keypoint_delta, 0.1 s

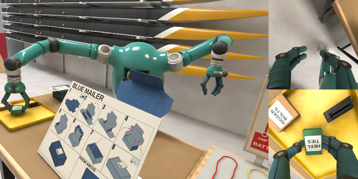R -578 433 872, 0 100 -1, 92 0 40, 42, tips 0 -30 145, 12 30 146, -12 30 146. L 436 257 916, 1 100 1, -97 1 -22, 35, tips 0 27 146, 12 -26 146, -12 -26 147. Base. Camera 465, 3 29 96, 99 -10 0

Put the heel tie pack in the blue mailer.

R500466500514500506487500495t500512497i500490497m500489497 L500500500496500499505500501t500500500i500500500m500500500 B500500500
